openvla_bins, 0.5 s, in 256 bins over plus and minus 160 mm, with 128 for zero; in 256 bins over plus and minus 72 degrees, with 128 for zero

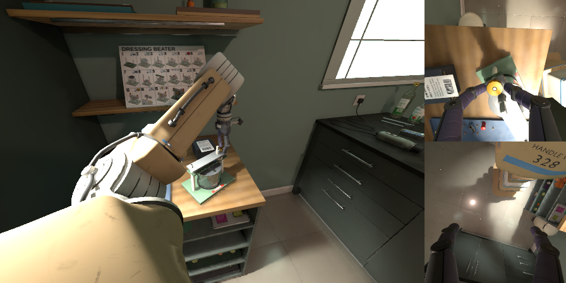R 308 199 -57, 0 86 52, -49 -45 75, 126, tips 0 -74 146, 0 74 147. L 49 30 720, 0 86 52, 29 49 -82, 31, tips 0 24 146, 0 -23 146. Base. Head 61 31. Camera 566, 0 -86 -52

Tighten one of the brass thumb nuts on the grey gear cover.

128 128 128 128 128 128 255 128 128 128 128 128 128 128 128 128 128 43 78 49 128 126 127 128 131 127 128 128 128 128 128
